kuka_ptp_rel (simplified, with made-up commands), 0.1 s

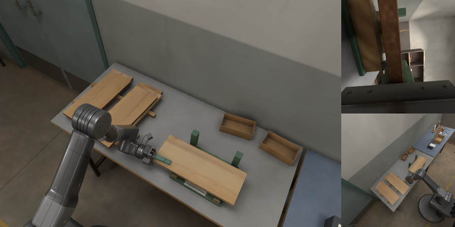R joints -4 65 78 89 -90 54, 574 -186 100, 10 -100 1, -2 1 100, 16. Torso joints 471. Base. Camera 159 -446 1148, 51 31 -80, 52 -86 0

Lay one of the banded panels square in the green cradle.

PTP_REL {A1 0.35, A2 0.34, A3 -0.68, A4 -0.28, A5 0.23, A6 -0.32}
GRIP(0.0)
